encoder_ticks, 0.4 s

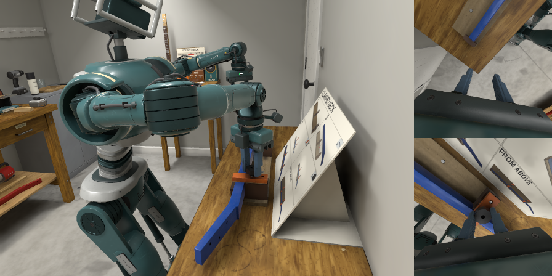R joints 102 37 -103 110 -83 82 -158, 420 -129 975, 0 0 -100, 75 -66 1, 32. L joints 80 90 -64 109 -85 104 133, 352 458 1048, 1 -1 -100, -92 -39 0, 46. Torso joints 401. Base. Camera 445 -837 1338, -19 92 -35, 98 17 -7
3209,2475,876,3298,1102,2977,253,32,2953,3068,1314,3286,1084,3227,3561,46,401,0,0,2048

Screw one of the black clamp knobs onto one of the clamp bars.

3201,2467,875,3282,1104,2975,244,0,2952,3066,1314,3283,1083,3228,3560,46,400,0,0,2048
